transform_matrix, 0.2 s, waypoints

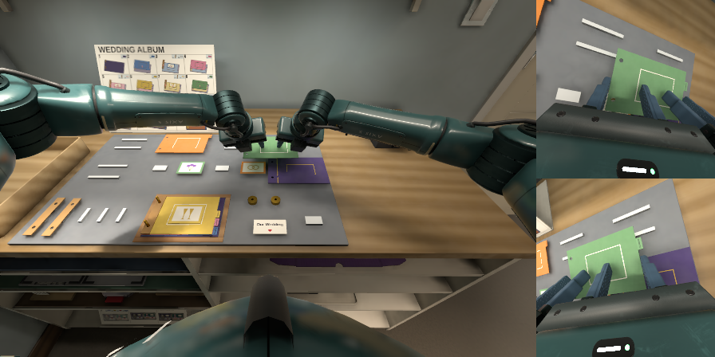R 624 -63 78, 58 16 -80, -1 -98 -20, 51. L 624 50 77, 58 -14 -80, 1 -98 18, 51. Base. Head 0 44. Camera 111 0 435, 72 0 -69, 0 -100 0
right matrix: 0.818 -0.012 0.575 0.624 -0.124 -0.980 0.155 -0.063 0.562 -0.198 -0.803 0.078; gripper: 0.051
left matrix: 0.815 0.008 0.580 0.624 0.110 -0.984 -0.141 0.050 0.569 0.179 -0.802 0.077; gripper: 0.051
base: 0.000 0.000 0.000
head: 0.001 0.766

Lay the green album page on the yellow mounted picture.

right matrix: 0.823 -0.014 0.569 0.549 -0.132 -0.977 0.166 0.015 0.553 -0.212 -0.806 0.075; gripper: 0.050
left matrix: 0.827 0.004 0.562 0.548 0.110 -0.982 -0.155 0.116 0.551 0.190 -0.813 0.076; gripper: 0.050
head: -0.002 0.767
